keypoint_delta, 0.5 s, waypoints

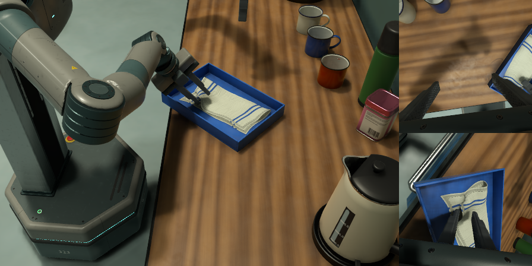R 0 792 957, 51 82 27, 73 -57 38, 30. L 133 628 1198, 0 100 0, -8 0 -100, 128. Camera 1624, 0 70 71, 100 0 0

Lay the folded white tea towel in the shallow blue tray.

R506500504507495504495504497 L500500500500500500500500500
